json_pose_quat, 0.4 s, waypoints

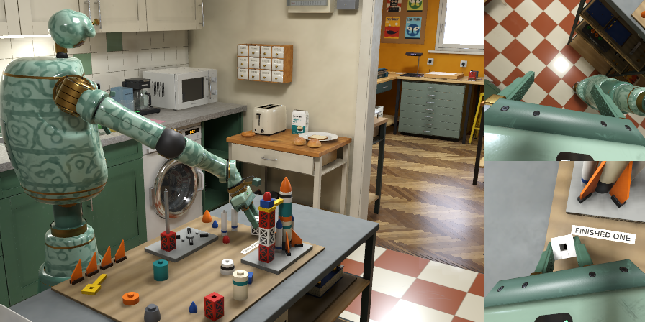R 595 -348 60, 39 -32 -86, -63 -78 0, 35. L 265 443 271, 43 -25 -87, -51 -86 0, 110. Base. Camera -161 -1854 759, 41 87 -27, 91 -42 0
{"right": {"position": [0.595, -0.348, 0.060], "rotation": [0.088, 0.910, -0.321, 0.246], "gripper": 0.035}, "left": {"position": [0.265, 0.443, 0.271], "rotation": [0.066, 0.932, -0.253, 0.249], "gripper": 0.110}, "base": [0.000, 0.000, 0.000]}

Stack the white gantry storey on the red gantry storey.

{"right": {"position": [0.558, -0.349, 0.111], "rotation": [0.114, 0.869, -0.421, 0.234], "gripper": 0.025}, "left": {"position": [0.264, 0.443, 0.271]}}
